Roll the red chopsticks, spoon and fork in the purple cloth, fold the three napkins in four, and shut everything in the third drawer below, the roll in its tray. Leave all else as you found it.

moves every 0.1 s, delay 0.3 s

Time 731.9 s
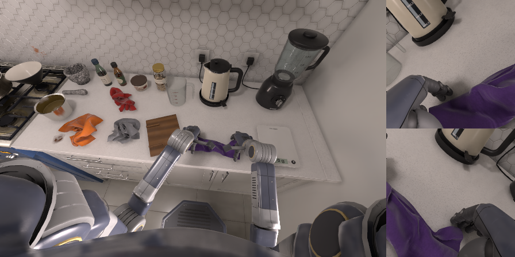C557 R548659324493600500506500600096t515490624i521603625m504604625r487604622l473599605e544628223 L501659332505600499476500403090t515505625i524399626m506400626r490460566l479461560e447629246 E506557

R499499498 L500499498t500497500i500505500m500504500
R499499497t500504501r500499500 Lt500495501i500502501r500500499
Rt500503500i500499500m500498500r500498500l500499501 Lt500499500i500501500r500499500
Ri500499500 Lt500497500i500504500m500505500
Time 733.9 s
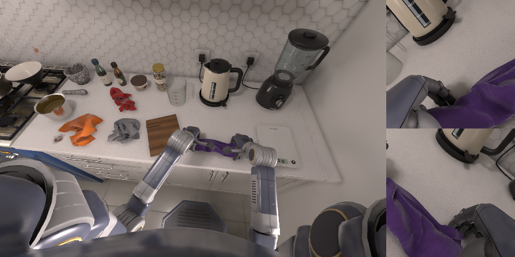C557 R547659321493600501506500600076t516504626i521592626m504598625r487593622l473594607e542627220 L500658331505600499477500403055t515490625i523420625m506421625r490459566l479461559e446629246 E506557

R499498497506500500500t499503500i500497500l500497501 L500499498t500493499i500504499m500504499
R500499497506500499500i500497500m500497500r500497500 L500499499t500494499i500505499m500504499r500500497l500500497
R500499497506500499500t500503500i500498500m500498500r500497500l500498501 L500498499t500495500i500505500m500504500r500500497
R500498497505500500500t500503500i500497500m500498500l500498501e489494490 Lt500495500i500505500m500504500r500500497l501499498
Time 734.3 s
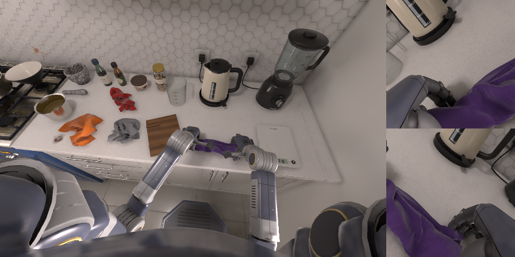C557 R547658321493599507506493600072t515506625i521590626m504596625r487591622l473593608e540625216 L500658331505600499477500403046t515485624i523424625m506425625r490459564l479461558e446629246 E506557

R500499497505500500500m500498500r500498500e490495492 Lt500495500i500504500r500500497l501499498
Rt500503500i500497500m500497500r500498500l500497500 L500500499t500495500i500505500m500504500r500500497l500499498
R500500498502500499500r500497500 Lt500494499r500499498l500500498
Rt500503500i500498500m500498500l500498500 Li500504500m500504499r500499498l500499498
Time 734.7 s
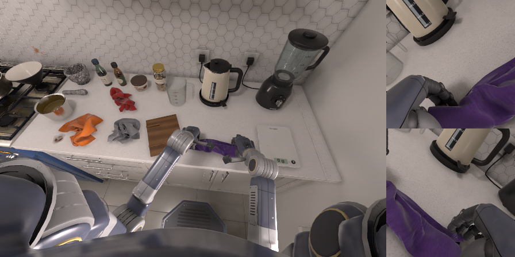C557 R547658320494599516506485599066t515509625i521587626m504593625r487588622l472589609e536623212 L500658331505600499477500403038t515481624i523428625m506430625r490460561l479460555e446629246 E506557

Rt500503500i500498500m500497500r500497500l500498500 Li500503500m500504500
Rt500503499i500498499 Lm500503500r499499500
Rt500504499i500497499m500497500r500497500l500498500 Lt500500501l500500501
Rt500505499i500496500m500496500r500496500l500497500 Lr500500502l500501502
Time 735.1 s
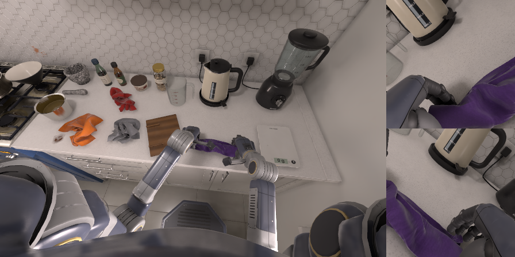C557 R547657320494598518506482598061t515511625i521584626m504590625r487585622l473586609e534622210 L500657331505600499477500403029t515477624i523433625m506432625r490459558l479459553e446629246 E506557

Rt500505500i500495500m500495500r500495500l500496500 Lr500501503l500501503
Rt500505500i500495500m500495500r500495500l500496500 Lt500499500i500501500m500502500r500501503
Rt500505500i500496500m500496500r500496500l500496500 Lr500500503l501501502
Rt500505500i500496500m500496500r500496500l500495500 Lr500500502l501501502
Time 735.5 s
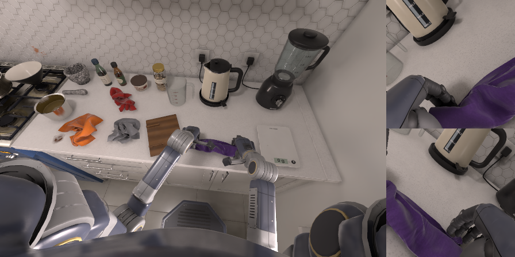C557 R547658320495598518506482598051t515517624i521579625m504585625r488580622l473582609e534622210 L500657331505600498477500403028t515477624i523435625m506434625r490459560l478460554e446629246 E506557

Ri500496500m500496500r500496500l500495500 Lr500500502
Rt500504499i500496499m500496499r500495500l500496500 Ll500500501
Rt500504499i500496499m500495499r500495500l500496500 Ll500500501
Rt500504499i500496500l500497500 Lr500500501
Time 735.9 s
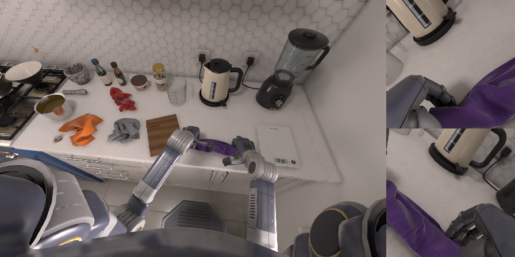C557 R547658320495598518506482598041t515522624i521575625m504580625r488575622l473577609e534622210 L500657331505600498477500403027t515477624i523435625m506435625r490459563l479461557e446629246 E506557

hold
Rt500502500m500498500r500498500l500498500
Rt500502500i500498500m500498500r500498500l500498500
Rt500503500r500498500l500498500
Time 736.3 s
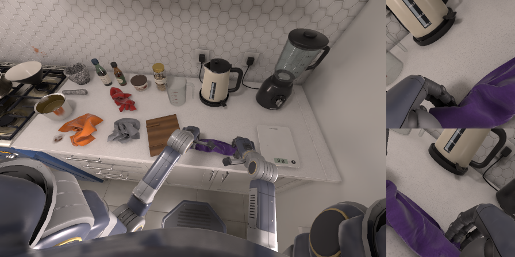C557 R547658320495598518506482598031t516526623i520570625m504575624r488570622l472572609e534622210 L500657331505600498477500403027t515477624i523435625m506435625r490459564l479461558e446629246 E506557

Rt500503500i500498500m500498501r500498500l500498500
Ri500498500r500498500l500498500
Rt500502500i500497500m500497500r500498500l500497500
Rt500503500r500497500l500497500
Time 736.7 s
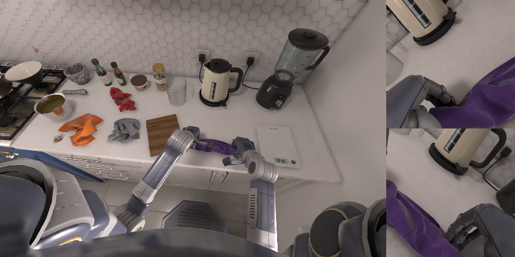C557 R547658320495598518506482598027t516528623i520568625m504573624r488568622l472570609e534622210 L500657331505600498477500403027t515477624i523435625m506435625r490459564l479461558e446629246 E506557

Ri500497500m500497500
Rt500503500m500497500r500498500l500498500
Ri500498500r500498500l500498500
Rt500503499i500497499m500497499r500497500l500497500
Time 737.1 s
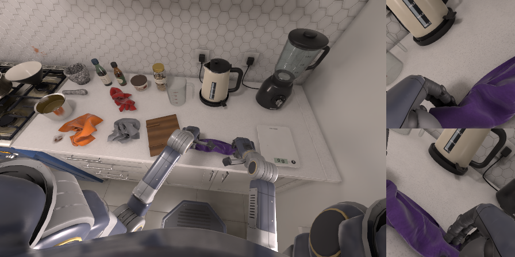C557 R547657320495598518506482598021t516531623i520565625m504570625r488565622l472567609e534622210 L500657331505600498477500403027t515477624i523435625m506435625r490459564l479461558e446629246 E506557

Rt500503499
Rm500498500r500498500l500498500
hold
hold
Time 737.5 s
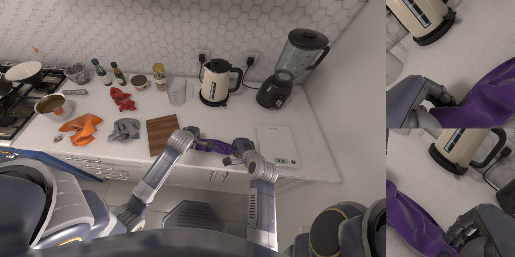C557 R547657320495598518506482598015t516534623i520561624m504567625r488562622l472564609e534622210 L500657331505600498477500403027t515477624i523435625m506435625r490459564l479461558e446629246 E506557

Ll500500501
Rt499494501i501505501m500505500r500506501l500506501 Lt500501500i500498501m500498500r500500501
Rt499482502i501516502m500513501r500515501l500514501 Lt500502500i500494501m500494500
Rt499475501i500523501m500518500r500520500l500518501 Lt500503500i500491500m500491500r500500501l501500501
R499499499t500479501i500519500m500514500l500518499 Lt500503500
Rr500512499l501511498
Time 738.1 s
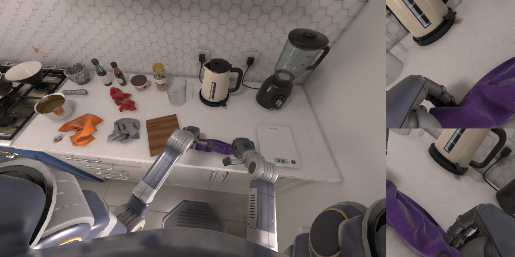C557 R547657320495598518506482598025t515529624i521567625m504571625r488567623l472569610e534622210 L500657330505600498477500403030t515478624i523433626m506433625r490459565l478461559e446629246 E506557

Ri500503500l501506499
hold
Rl500501500
hold
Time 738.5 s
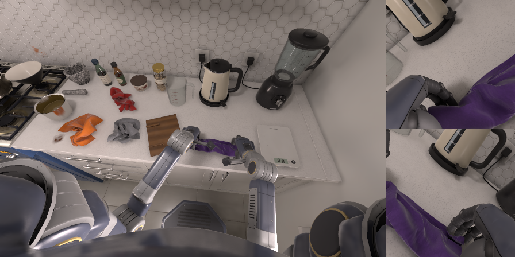C557 R547657320495598518506482598061t515509625i521585625m504585625r488584622l472586609e534622210 L500658330505600498477500403039t515480624i523426625m506426625r490459566l479461560e446629246 E506557

Rt500498500i500501500m500502500r500501500l500502500 Lt500503500i500497500m500497500
L500499500
Rt500497499i500502500m500502500r500502500l500502500 Lt500503500i500497500m500497500
R500499499t500497499 L500499501t500503500i500497500m500497500
Rt500496499i500503500m500502500r500503500l500502499 Lt500504500i500496500m500496500
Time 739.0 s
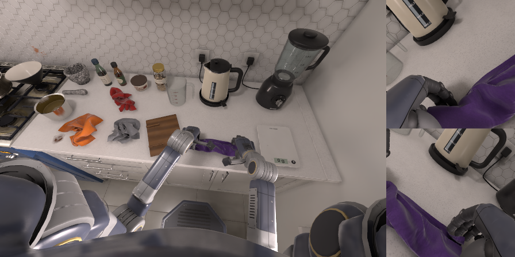C557 R547657320495598518506482598063t515508625i521586626m504586625r488587622l472589609e534622210 L500657331505600499477500403044t515483624i523424625m506424625r490459566l479461560e446629246 E506557

Rt500498500i500502500r500502500 L500499500t500505500i500496500m500496500
R500499499t500498501i500502500m500503500r500502500l500502499 L499499500
Rm500502500l500501500 L499499501t500505500i500496500m500496500
R500498499r500501500l501500500 L500498501t500503500
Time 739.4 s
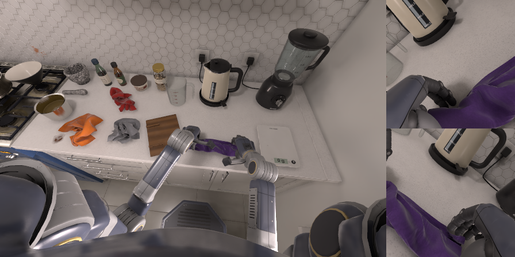C557 R547657320495598518506482598069t515504624i521588626m504588625r487589622l472590609e534622210 L500657331505600498477500403051t515486624i523420625m506420625r490459566l479461560e447629246 E506557

R500497499l501500500 L500497501t500504500i500495500m500495500
R500495499l500501500 L500495500
R500491499 L500491500t501504500i500496500m500496500
R500487499 L500487500t501504500i500497500m500497500
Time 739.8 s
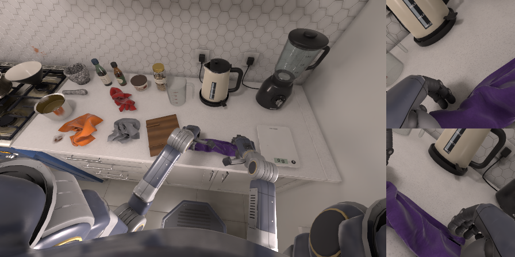C557 R547657320494598518506482598072t515503625i521589626m504590625r487590622l473591608e534622210 L500657332505600498477500403060t514491624i523416625m506416625r490459566l479461560e447629247 E506557

R500484499 L500484501t500504500i500496500m500496500
R500482500t500501500m500499500r500499500l500499500 L499482501i500498500m500498500
R500482499t500503500i500499500 L497481499501500500500
R501481498500499501500t500502500i500498500m500498500r500498500l500499500 L494481497t500499500i500501500
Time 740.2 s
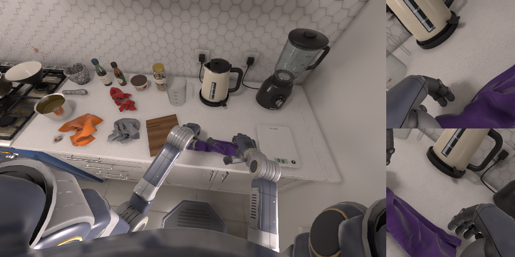C557 R547653320495598518506482598072t515503625i521590626m504590625r487590622l473592608e534622210 L500653332505600499477500403069t515495624i523411625m506411625r490459566l479461560e448629248 E506557

R502480497500498501500i500499500m500499500 L486480493503501500500t500494500i500503500m500503500l500500499
R503479496500496500500t500506500i500497500m500497500r500498500l499502500 L478479490504502500500t500497500i500503500l499500500
R504478495500495500500t500499500i500501500m500499500r500498500 L471479486505502500500t500497500l500500499
R504477494500495500500t500504500i500497500m500498500r500497500l499500499 L467478485505503500500t500493500i500505500m500505500r500500498l500500498
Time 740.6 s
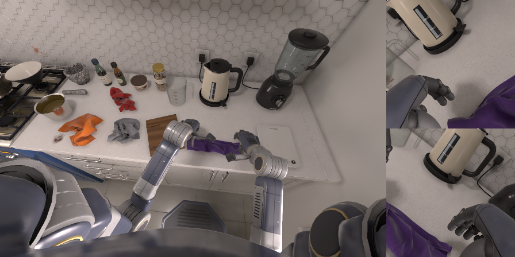C557 R548645319494598518505482598069t515505625i521588626m504589625r487589622l474587610e536623212 L498645332505600500477501403071t515496624i523410625m506410625r490459566l479461560e450629249 E506557

R505477494500495500500t500501500m500498500l500499500 L466477484506503500500t500499500i500501500m500501500r500501500l501500500
R506478495500494500500t500503500i500499500m500499500r500498500l500499500 L466478484506503500500t500494500i500504500m500504500r500500499l501500500
R506479495500494500500i500499500m500498500 L468479485505503500500t500501500i500501500m500501500r500500502l500500502
R505480495499495500500t500503500i500498500 L471481486505502500500r500500501l500500501
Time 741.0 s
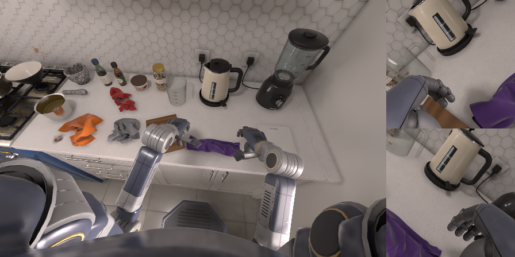C557 R550635317492598518498482598064t515508625i521586626m504587625r488586622l473587609e539625216 L486635327505600508473509404060t515490625i523415625m506415625r490459565l478461558e444629243 E506557

R504485496499497500500t500500499i500499500 L478485489504501500500
R502490497500498500500t500504500i500498500m500498500 L486490493502501500500e493497492
Rt500499500i500500499m500499500 L493495497t500501500e496498498
L498499498e499499499
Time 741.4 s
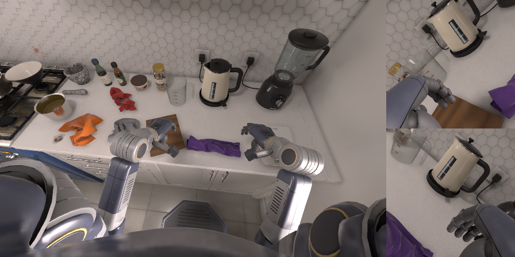C557 R552626316491598517491483598059t515510625i521584626m504585625r488585622l473587609e543628223 L472626321506599516470517406059t515490625i523416625m506416625r490460566l479461560e437627233 E506557

R500500499i500501500m500501500
hold
hold
B500504500
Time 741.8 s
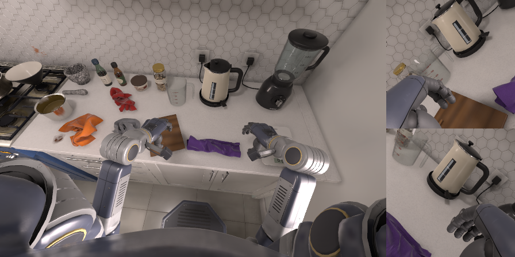C557 R552625315491598517489483598059t515510625i521584625m504584625r488585622l473587609e544628225 L470625320506598517469518407059t515490625i523416625m506416625r490460566l479461560e436626231 E506557

B500511500
B500520500
B500528500
B500535500
B500542500
